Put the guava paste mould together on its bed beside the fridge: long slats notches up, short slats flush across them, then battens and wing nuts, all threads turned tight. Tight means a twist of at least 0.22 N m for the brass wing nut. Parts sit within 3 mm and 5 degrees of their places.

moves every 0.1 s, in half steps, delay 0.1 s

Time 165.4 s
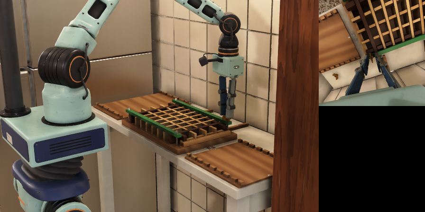C517 R551622643499600499451500587025e474511641

R500490500500414500500
R502500500500394500500
R500500498502392500500
R500498500502392500500
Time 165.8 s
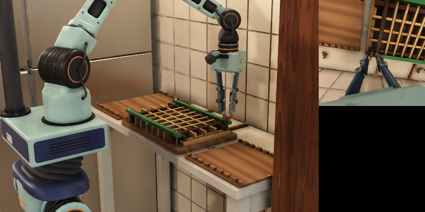C517 R551621643499600499407499537025e476508634

R500500500502392500500
R500500502502390500500
R500500500500390500500
R500498500500392498500
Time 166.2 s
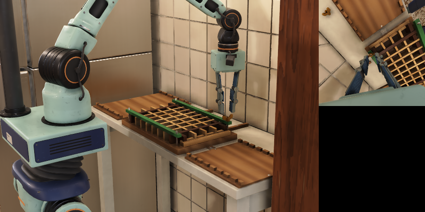C517 R551621643499600499409499458025e478505628

R500498500502392500500
R500500498502392500500
R502500500500392500500
R500500500500392500500
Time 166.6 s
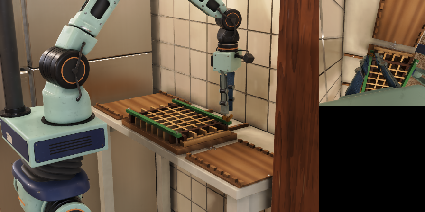C517 R551621643500600499469499405025e480503621

R500500500500392500500
R500500498502392500500
R500500500502392500500
R500500500500392500500
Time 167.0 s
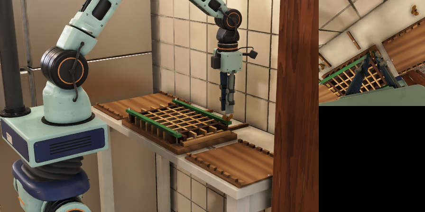C517 R551621643500600500547500412025e483503615

R500500500500392500500
R500498500500392500500
R500500500500392500500
R500500500500390500500
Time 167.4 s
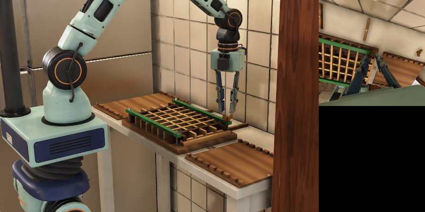C517 R551621643499600500597500474025e485503610

R500500500500392500500
R500500500500392500500
R499500504500398500500
R493498523500426500500
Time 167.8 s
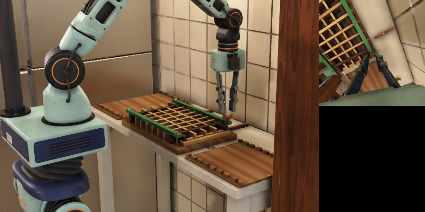C517 R551621643499600500586501551025e488504604

R484496545500456500500
R475496566500466500500
R473498576500464500500
R472500578500464500500
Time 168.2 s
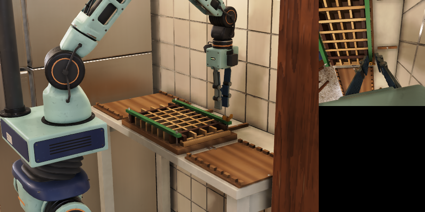C517 R545621658499600499563501578025e489505608

R470500579500464502500
R472498580502462500500
R472500580502462500500
R472500578502462500500
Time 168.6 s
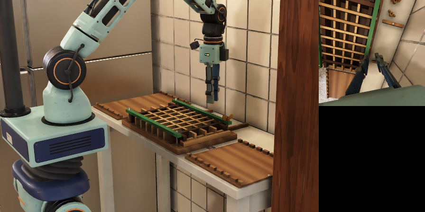C517 R539621675499600499539501592025e490508615

R470500579500464500500
R470500577500464500500
R470500579502462500500
R474502578502462500500
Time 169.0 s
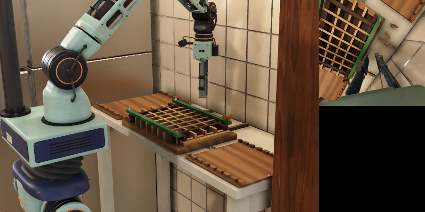C517 R534621690498600499515501599025e491513623

R473508574500464500500
R473528572502466500500
R477550566502470500500
R483560549502476500500
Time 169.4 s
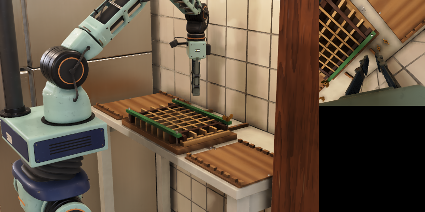C517 R528626705498600499489501599025e493522634

R488556534502484498500
R494532517502492498500
hold
hold
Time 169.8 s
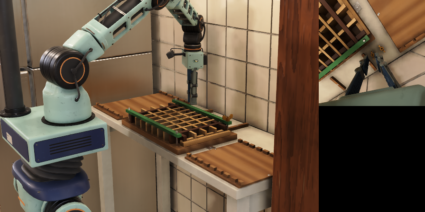C517 R527634710498600499481500598025e494528638

hold
R502512500500502498485
R502524502
R502532502
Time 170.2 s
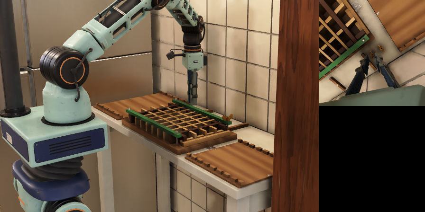C517 R527636710499600499482500598013e495528638

R502530500
R502524500
R500518500
R500510500
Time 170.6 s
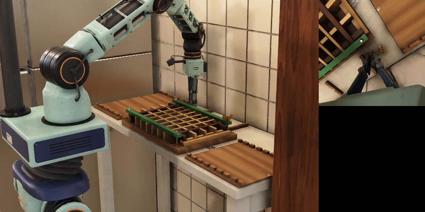C517 R527642710499600499482500598010e496531639

hold
R500504500498500500500
hold
hold
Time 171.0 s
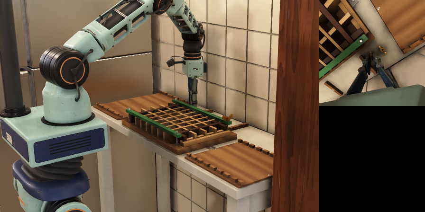C517 R527642710499600499482501598010e495531640

R500504500500500500495
R500504500500500500495
hold
hold
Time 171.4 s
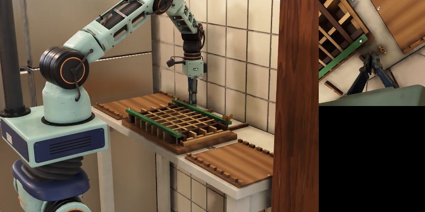C517 R527642710500600499482501598004e495531640

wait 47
R500500500
R500494500
R500486500
R498474500
R495458497500498500500
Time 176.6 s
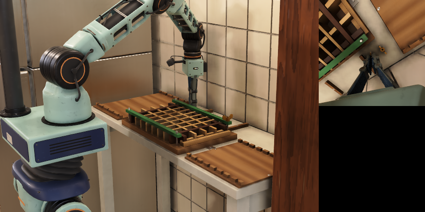C517 R527639710499600499482501598004e495530639

R489440495500496500500
R483422494500492500500
R473418492500488500500
R458440486500482500500
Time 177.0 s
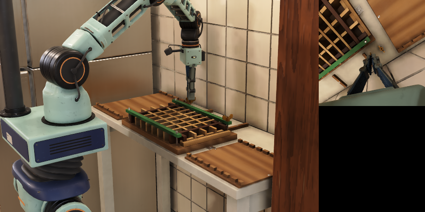C517 R523624709500600499476501597004e491520635

R442470483500476502500
R444500485498476502500
R456520486498480502500
R477518493500488502500
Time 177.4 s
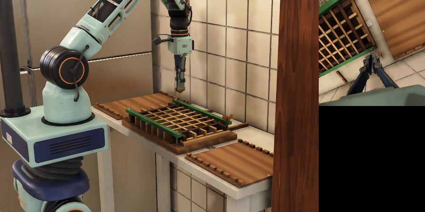C517 R513621706500600499462501593004e487514631

R495506497
hold
hold
R500506502
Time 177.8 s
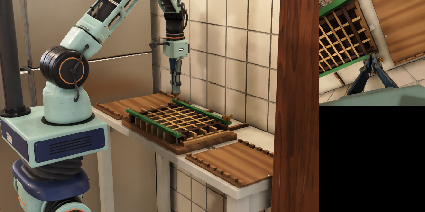C517 R511623705499600499459501591004e487514631

R500510502
R500510502
R500508500
R500508500
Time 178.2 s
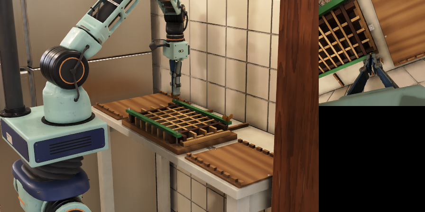C517 R511624706499600499459501591004e488515631

R500508500
R500508500
R498506500
R498504500
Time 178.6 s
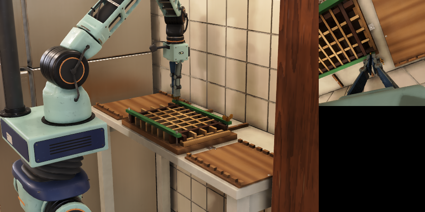C517 R511626706499600499459501591004e488516632

hold
hold
R498504500498546500500
R498506500498590500500
R498506500500608500500
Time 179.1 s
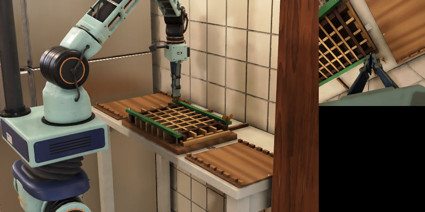C517 R511626706499600499490501599004e486515633

R498506502500610500500
R498506502498608500500
R498506502498610500500
R498506502500608500500
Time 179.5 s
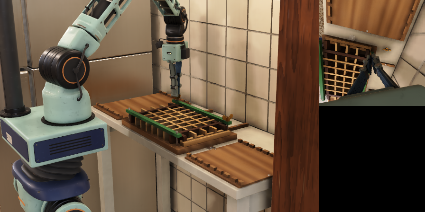C517 R511626706499600499573501569004e480512637

R498506502500608500500
R496506501498608500500
R496506501498610500500
R496506501500610500500
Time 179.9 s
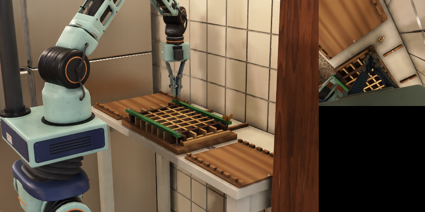C517 R512626706500600499600500505004e474511640

R496506501500608500500
R496506501498608500500
R496506501498610500500
R496506501500608500500
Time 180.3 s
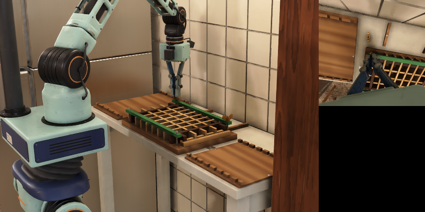C517 R512626706500600499573499431004e469511644

R496506501500608500500
R496506501500608500500
R496506501500610500500
R496506501500610502500
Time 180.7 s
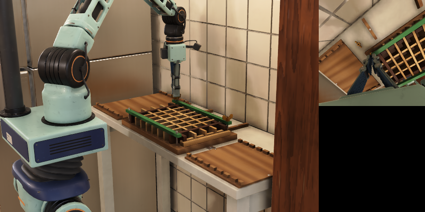C517 R512626706500600499490499400004e463511647

R496506501498610502500
R496506501498608500500
R494508501498608500500
R494508501500608500500
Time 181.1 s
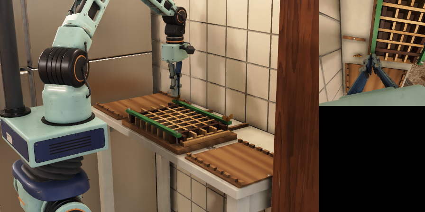C517 R512626706500600499428499431004e458513651

R494508501498608500500
R494508501498610500500
R494508501498610500500e468516525
R494508501498610502500e470518526
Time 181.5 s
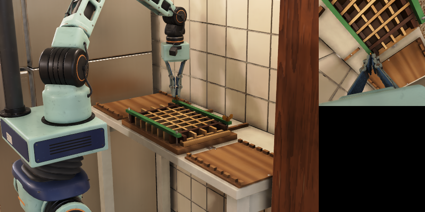C517 R512625706500600499400500504004e453515656

R494508501498602502500e474518523
R494508501498564500500
hold
hold
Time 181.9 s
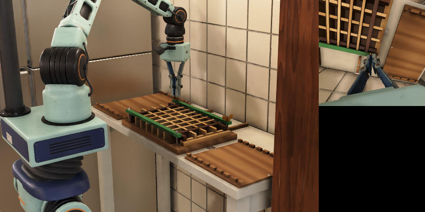C517 R512625706500600499414501551004e449517658

R494508501500500502500
hold
R494508501500492502540
R494508501500454502540
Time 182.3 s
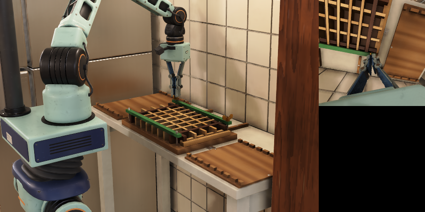C517 R512625706500600499413501549004e449517658

R494508501500412502540
R494506501500392502540
R494506501500388502540
R494506501500386502540
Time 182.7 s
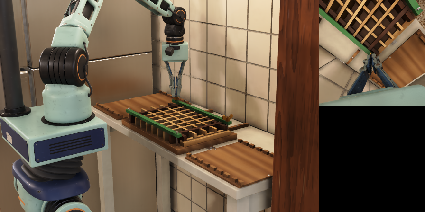C517 R511625706501600499405500469010e454514655

R496506501500386502540
R500506502500386502530
R499506504500386502500
R500498500502388502500
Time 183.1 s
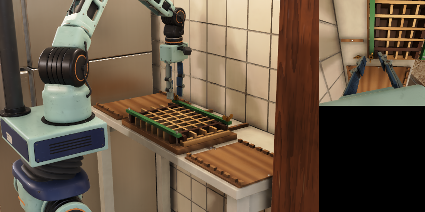C517 R511626706500600498461498408047e459512651

R500498500502390502500
R502498500500390500500
R502498500500388500500
R500498500500388502500
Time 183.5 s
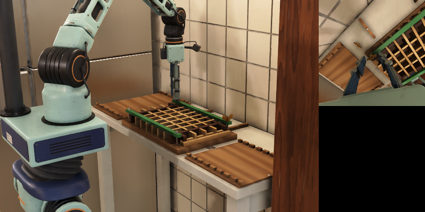C517 R511626706500600499533498406047e465511646

R500500500500390502500
R500500500502390500500
R500500500502388500500
R502498498500390500500
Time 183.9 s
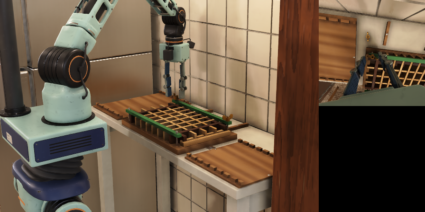C517 R511626706500600499596500470047e471510642

R502500500500390502500
R500500500500388502500
R500500500500388500500
R500500500500388500500
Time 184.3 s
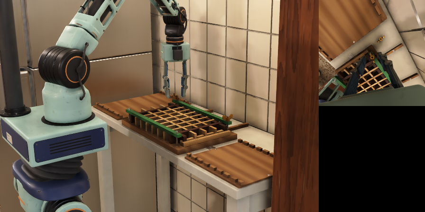C517 R511626706500600499586501552047e477511638

R500500500500388500500
R500500500500390500500
R500500500500388502500
R500500500500390502500
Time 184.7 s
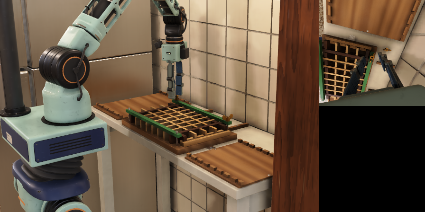C517 R511626706499600498519502598047e483513635

R502500500500388500500
R500500498500390500500
R500500500500388502500
R500500500500390502500
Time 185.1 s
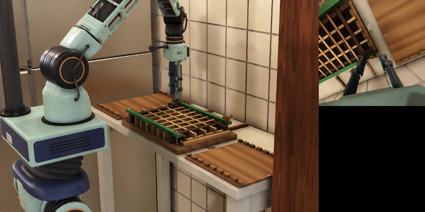C517 R511626706500600498448501586047e489516632

R500500500502398500500
R500498500502436500500
R500500498500478500500
hold
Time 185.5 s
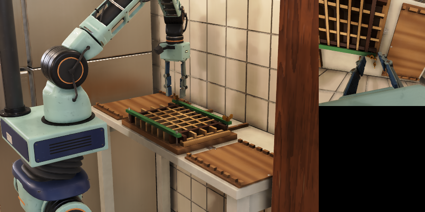C517 R511626706500600499414500551047e493518629

hold
R498500502500542500500
R500500502500584500500
R500500502500598500500
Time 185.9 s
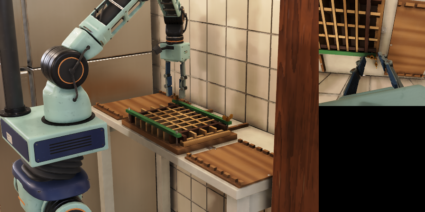C517 R511626706499600498440501580047e490517631

R500500500500600500500
R500498500500600500500
R498500500500598500500
R500500500500598500500
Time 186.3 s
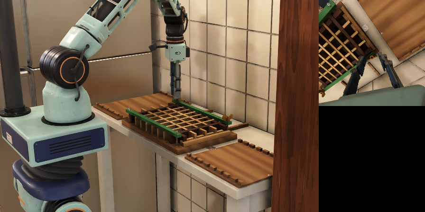C517 R511626706499600499501501600047e485514633

R500500500500600500500
R500500500500600500500
R498500500498598498500
R500500500498600500500
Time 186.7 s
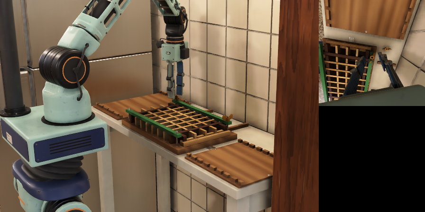C517 R511626706500600499575501566047e480512637

R500500502500592500500
R502500500500558500500
R498500500500520500500
hold
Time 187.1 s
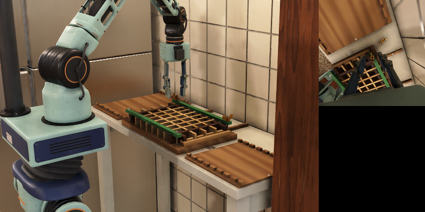C517 R511626706499600499594501535047e477511639

R500500500
R500500500500502500460
R500500500500514500460
R500500500500530500460
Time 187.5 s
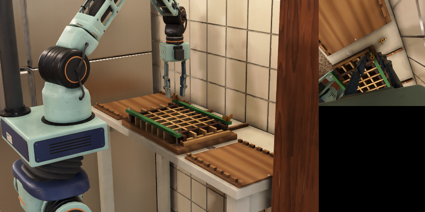C517 R511626706499600499595501531034e477511639

R498500500500560500466
R498502500498588500500
R496502499498600500500
R496500501500604500500
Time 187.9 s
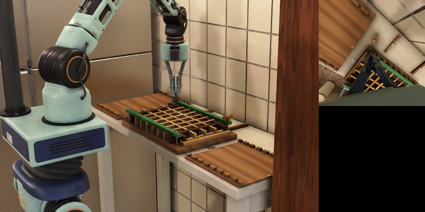C517 R512626706500600499593500464003e473511641

R496500501500606500500
R496500501498604500500
R494502501498604500500
R494502501500606500500
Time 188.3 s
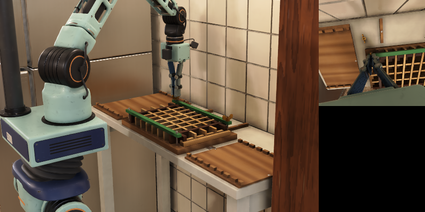C517 R512626706500600499550499413003e467511645

R494502501500604500500
R494502501500604500500
R494502501500604500500e468506522
R494502501498606500500
